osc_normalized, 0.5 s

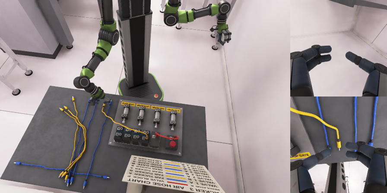R 384 -444 69, 0 0 -100, -54 -84 0, 31, tips 0 -25 130, 12 23 131, -12 23 130. L 384 479 289, 87 -17 -47, -44 21 -88, 31, tips 0 24 129, 12 -24 130, -12 -24 130. Base. Camera 989 -397 1073, -46 22 -86, 39 92 2

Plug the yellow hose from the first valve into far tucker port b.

[0.004, -0.005, -0.371, 0.000, 0.000, 0.000, 0.51, 0.000, 0.000, 0.000, 0.000, 0.000, 0.000, 0.000, 0.000, 0.000, 0.000, 0.000, 0.000, 0.000, 0.000, 0.000, 0.51, 0.000, 0.000, 0.000, 0.000, 0.000, 0.000, 0.000, 0.000, 0.000, 0.000, 0.000, 0.000]
